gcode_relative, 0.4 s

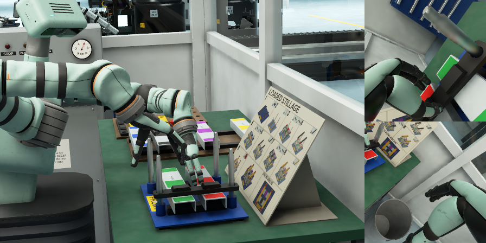R 335 -446 245, -1 0 -100, 100 0 -1, 81, tips 13 -10 103, 18 89 104, 3 90 105. L 456 -193 105, 19 1 -98, -2 100 0, 35, tips 13 -15 105, 18 -63 105, 3 -63 105. Base. Camera 197 -1641 648, 15 95 -26, 99 -17 -3

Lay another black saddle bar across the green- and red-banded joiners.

T1 G91 G1 X-0.1 Y0.3 Z0.2
T2 G91 G1 X-9.7 Y72.0 Z30.0 A4.0 B1.4 C8.9 S36.6
